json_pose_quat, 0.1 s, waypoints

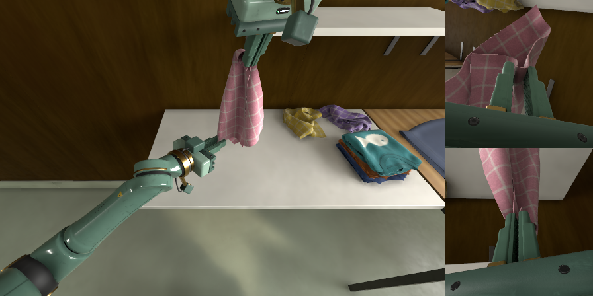R 530 -52 1148, 44 15 -88, -34 94 -1, 3. L 540 10 912, 72 -66 -22, 67 74 0, 13. Base. Head 0 48. Camera 184 0 1280, 67 0 -74, 0 -100 0
{"right": {"position": [0.530, -0.052, 1.148], "rotation": [0.239, -0.166, 0.956, 0.038], "gripper": 0.003}, "left": {"position": [0.540, 0.010, 0.912], "rotation": [0.583, 0.283, 0.728, -0.225], "gripper": 0.013}, "base": [0.000, 0.000, 0.000], "head": [0.002, 0.836]}

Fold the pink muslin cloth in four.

{"right": {"rotation": [0.238, -0.166, 0.956, 0.043], "gripper": 0.000}, "left": {"position": [0.541, 0.010, 0.912], "rotation": [0.582, 0.288, 0.726, -0.228], "gripper": 0.002}, "base": [0.000, 0.001, 0.000], "head": [-0.002, 0.836]}
